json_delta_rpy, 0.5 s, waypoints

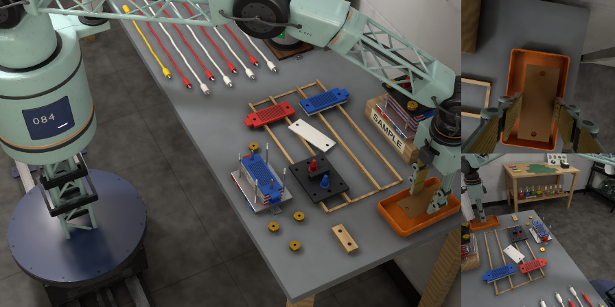R 778 784 71, -1 0 -100, 100 2 -1, 56. Base. Camera 1485 -118 1428, -59 29 -75, 45 89 -1

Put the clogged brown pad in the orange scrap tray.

{"arm": {"position": {"x": -1.8, "y": 0.0, "z": 1.0}, "rotation": {"roll": 0.2, "pitch": -0.6, "yaw": 0.0}, "grip": 0.31}, "base": {"forward": -2.3, "left": -0.1, "turn_left": 0.1}}
